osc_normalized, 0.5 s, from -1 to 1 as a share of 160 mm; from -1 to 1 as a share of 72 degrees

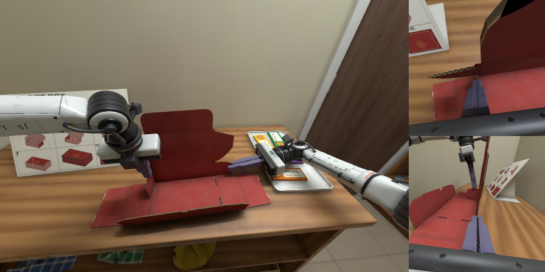R 527 -161 44, 0 98 -18, 100 0 0, 2. L 501 120 85, 31 0 -95, 0 -100 0, 0. Base. Camera 156 -12 451, 81 -11 -57, -14 -99 0

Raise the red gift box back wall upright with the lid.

[0.000, 0.000, 0.000, 0.000, 0.000, 0.000, 0.47, 0.003, 0.003, -0.003, 0.000, 0.000, 0.000, 1.00, 0.000, 0.000, 0.000]
